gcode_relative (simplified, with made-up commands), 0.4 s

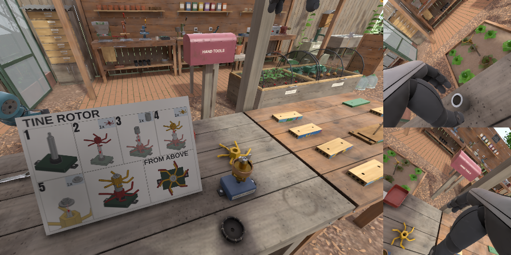R 529 -204 477, 0 0 -100, 100 0 0, 96, tips 15 -12 123, 21 106 124, 4 106 125. L 675 491 87, 0 0 -100, -92 -39 0, 52, tips 15 -13 124, 21 -80 126, 4 -80 125. Base. Head -4 35. Camera 180 -5 460, 82 -5 -57, -6 -100 0

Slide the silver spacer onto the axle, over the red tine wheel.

T2 G91 G1 X5.8 Y3.9 Z-14.1 A0.0 B0.0 C0.0 S52.0
